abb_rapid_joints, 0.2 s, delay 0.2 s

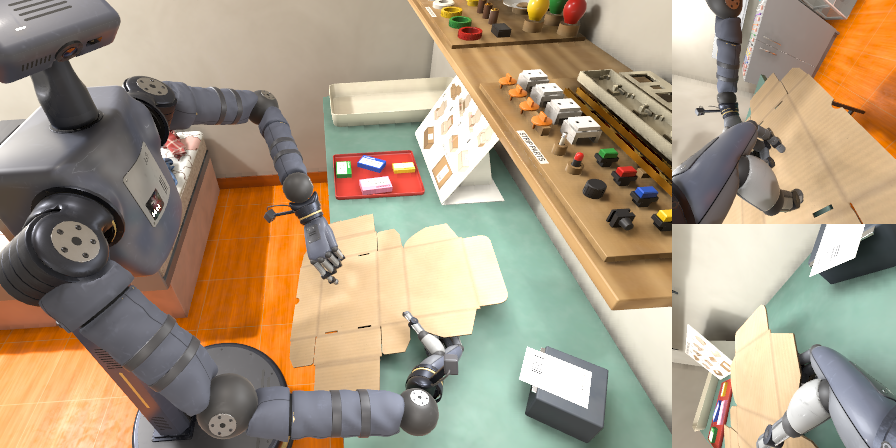R joints 36 21 -19 50 102 -61 20, 649 -141 921, -12 99 -5, 90 8 -43, 70, tips 15 -12 123, 16 101 125, 6 44 74, -10 40 66, -21 39 60. L joints 59 45 -92 116 43 -36 -19, 453 47 889, 48 -3 -88, 6 100 0, 37, tips 15 -11 124, 15 -82 125, 6 -44 74, -10 -40 66, -21 -39 60. Torso joints 764. Base. Camera 449 -629 1664, 2 74 -68, 100 -6 -4
T_ROB_R: MoveAbsJ [35.7,20.7,-18.7,49.9,102.1,-60.9,19.8], vmax, fine, tool0;
T_ROB_R: g_MoveTo 69.5;
T_ROB_R: Set_thumb [15.1,-12.2,123.0];
T_ROB_R: Set_index [15.7,100.9,125.3];
T_ROB_R: Set_middle [6.0,43.7,74.3];
T_ROB_R: Set_ring [-10.0,39.7,66.0];
T_ROB_R: Set_little [-21.4,38.8,59.7];
T_ROB_L: MoveAbsJ [59.1,44.9,-91.8,116.2,43.0,-35.6,-19.0], vmax, fine, tool0;
T_ROB_L: g_MoveTo 37.1;
T_ROB_L: Set_thumb [15.1,-11.0,124.4];
T_ROB_L: Set_index [15.2,-82.4,125.3];
T_ROB_L: Set_middle [5.9,-43.8,74.2];
T_ROB_L: Set_ring [-10.1,-39.9,66.4];
T_ROB_L: Set_little [-21.5,-39.1,59.7];
Set_torso [763.7];
Set_base [0.0,0.0,0.0];

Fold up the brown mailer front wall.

T_ROB_R: MoveAbsJ [35.8,20.6,-18.7,49.7,102.1,-61.0,19.7], vmax, fine, tool0;
T_ROB_R: g_MoveTo 69.2;
T_ROB_R: Set_thumb [14.9,-12.0,123.1];
T_ROB_R: Set_index [15.3,104.7,123.5];
T_ROB_R: Set_ring [-10.0,39.8,66.0];
T_ROB_R: Set_little [-20.6,39.0,59.5];
T_ROB_L: MoveAbsJ [48.0,44.4,-85.8,111.8,19.4,-29.2,-16.7], vmax, fine, tool0;
T_ROB_L: g_MoveTo 37.4;
T_ROB_L: Set_thumb [15.4,-11.0,124.4];
T_ROB_L: Set_index [15.2,-82.0,125.3];
T_ROB_L: Set_middle [6.0,-43.7,74.6];
T_ROB_L: Set_ring [-10.2,-39.9,66.6];
T_ROB_L: Set_little [-21.1,-39.1,58.8];
Set_base [-0.1,0.0,0.0];
